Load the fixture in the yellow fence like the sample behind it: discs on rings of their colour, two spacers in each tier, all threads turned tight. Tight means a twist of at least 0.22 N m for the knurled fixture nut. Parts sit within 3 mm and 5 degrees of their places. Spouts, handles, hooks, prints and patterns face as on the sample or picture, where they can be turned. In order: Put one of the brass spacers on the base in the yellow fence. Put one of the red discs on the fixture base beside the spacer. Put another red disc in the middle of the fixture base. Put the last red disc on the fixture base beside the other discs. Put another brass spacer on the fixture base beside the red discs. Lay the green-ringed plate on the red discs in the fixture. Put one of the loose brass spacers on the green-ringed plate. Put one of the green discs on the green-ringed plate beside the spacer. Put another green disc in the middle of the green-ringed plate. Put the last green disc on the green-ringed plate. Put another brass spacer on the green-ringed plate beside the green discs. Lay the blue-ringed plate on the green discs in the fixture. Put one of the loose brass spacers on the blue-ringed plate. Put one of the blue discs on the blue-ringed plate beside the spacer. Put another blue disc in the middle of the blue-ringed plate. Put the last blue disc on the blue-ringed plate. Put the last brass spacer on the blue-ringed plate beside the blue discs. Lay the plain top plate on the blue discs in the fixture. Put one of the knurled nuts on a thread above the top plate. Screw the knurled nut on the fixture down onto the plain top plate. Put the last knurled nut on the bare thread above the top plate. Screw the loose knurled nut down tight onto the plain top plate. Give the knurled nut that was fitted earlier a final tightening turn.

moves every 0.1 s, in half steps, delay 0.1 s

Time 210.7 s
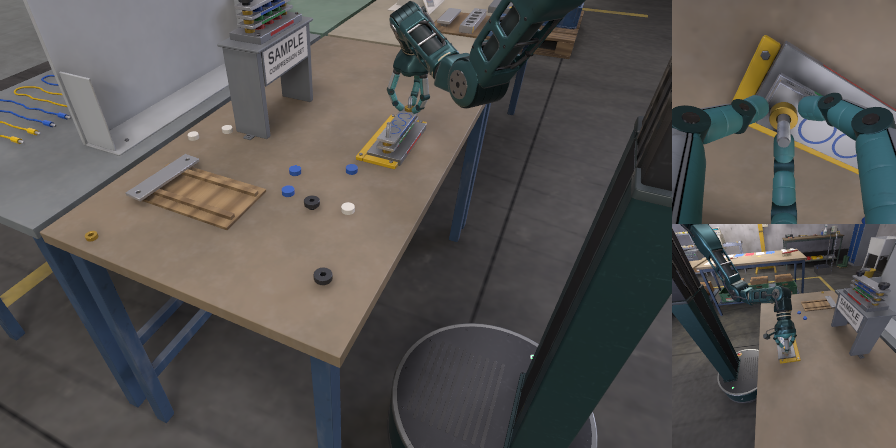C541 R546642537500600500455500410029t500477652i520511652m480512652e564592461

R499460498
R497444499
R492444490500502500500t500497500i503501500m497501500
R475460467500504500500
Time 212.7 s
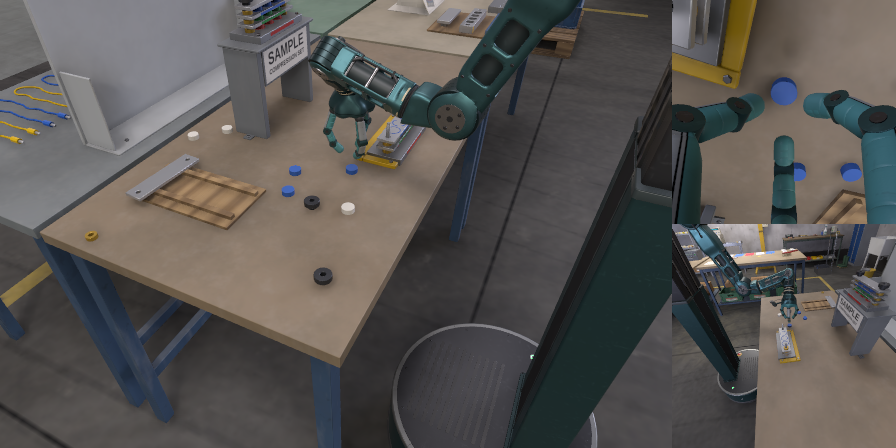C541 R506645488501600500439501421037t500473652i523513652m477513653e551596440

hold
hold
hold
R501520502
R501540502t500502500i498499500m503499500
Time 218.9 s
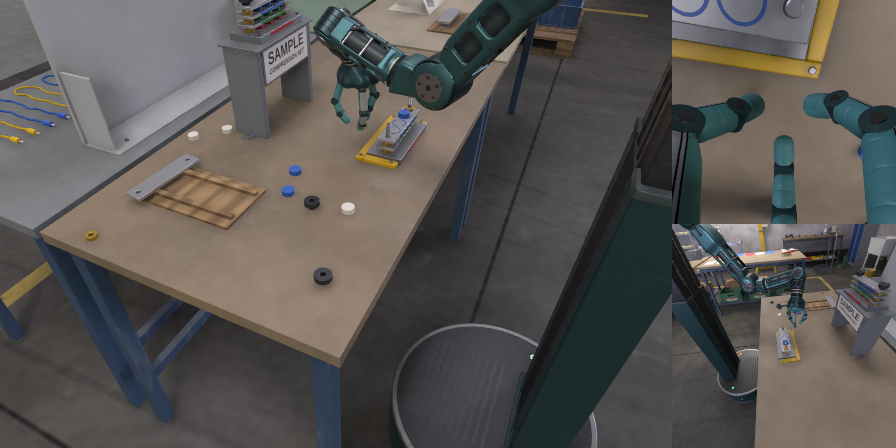C541 R508638509501600500428501430037t500473652i523513652m477513653e545589454

R401516441500470500500
R402520443501470502500
R404522444499472503500
R412524447498474501500
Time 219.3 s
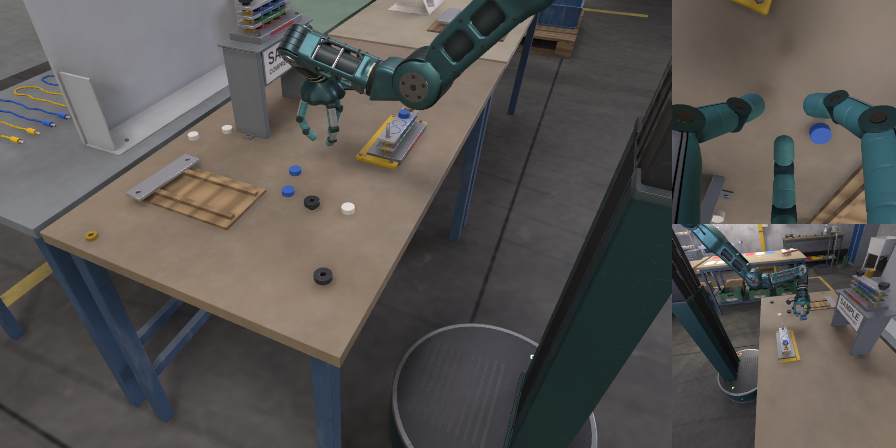C541 R488641497501600500444501417037t500473652i523513652m477513653e535585449

R433524459500480500500
R456522474501486502500
R479512489
R494504496
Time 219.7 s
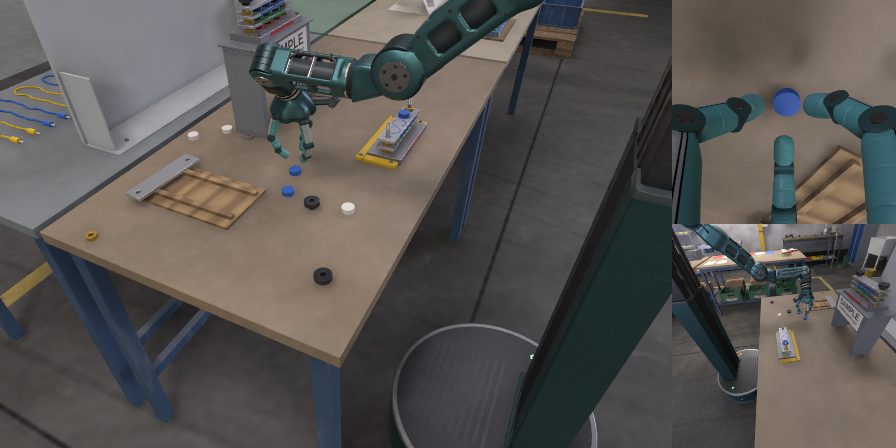C541 R474646488501600500457500410037t500473652i523513652m477513653e526579446

hold
hold
hold
R501512502
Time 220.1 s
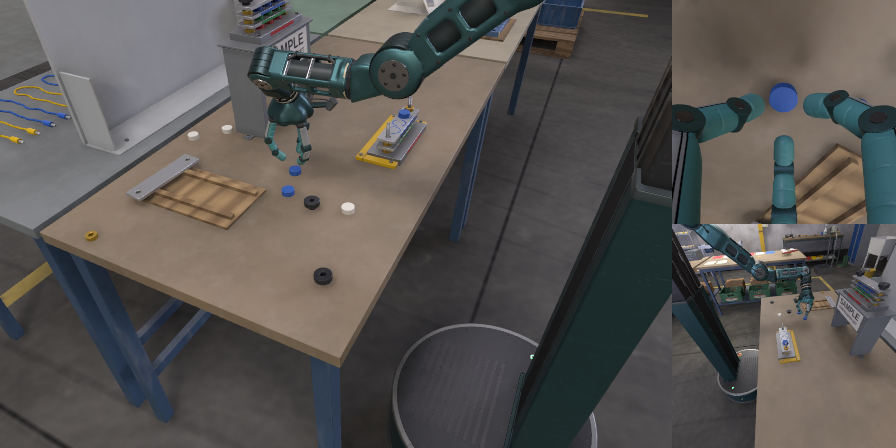C541 R473647487500600500458500409037t500473652i523513652m477513653e526579446

R499526503
R499536503
R500538500t500502500i498499500m503498500
R502532499t500504500i496498500m505497500
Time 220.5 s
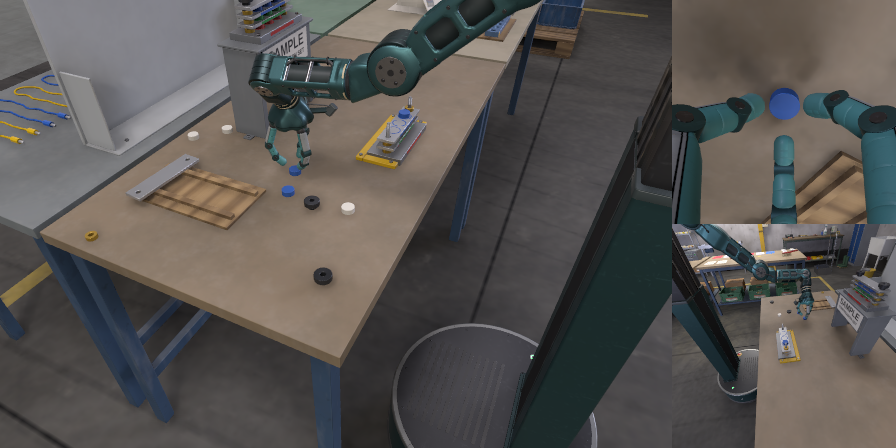C541 R473651487500600500458500409037t500473652i523513652m477513653e524577447

R500522500t500504500
R498510501t500504500i496498500m505497500
Rt500504500i496498500m505497500
Rt500504500i496498500m501500500
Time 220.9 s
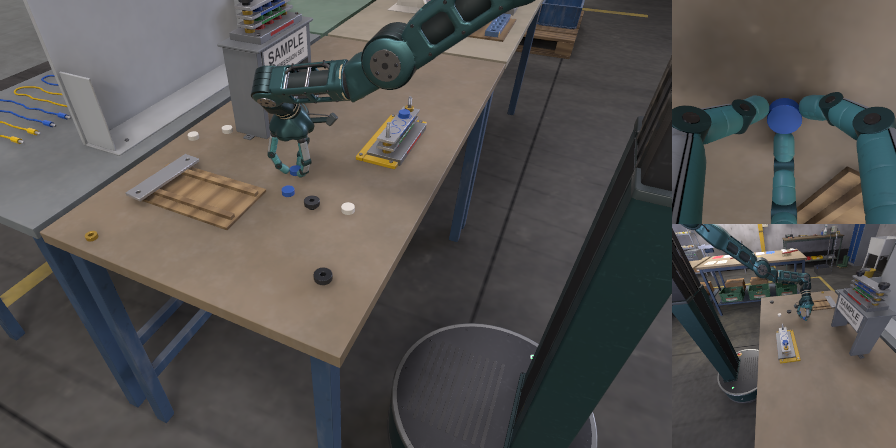C541 R473656487500600500458500409028t500478652i520511652m481511653e522575448

Rt500501499i497498498m504498498
Rt500504498i493496496m508495496
Ri494497497m507496496
R500502500t500503499i496498499m505497498
